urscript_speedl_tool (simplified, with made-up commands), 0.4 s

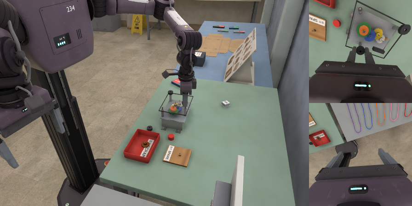R -281 351 358, 0 100 0, -53 0 -85, 110. L 110 583 828, 0 100 0, 8 0 100, 26. Base. Camera 711, -3 58 82, 100 5 0

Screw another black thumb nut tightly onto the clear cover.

right: speedl(in_tool([-0.001, 0.000, 0.000, 0.00, 0.00, 0.00]), a=5)
right: rq_move(0)
left: speedl(in_tool([-0.004, -0.003, 0.001, 0.00, 0.00, 0.00]), a=5)
left: rq_move(254)
set_base([0.000, 0.000, 0.000])
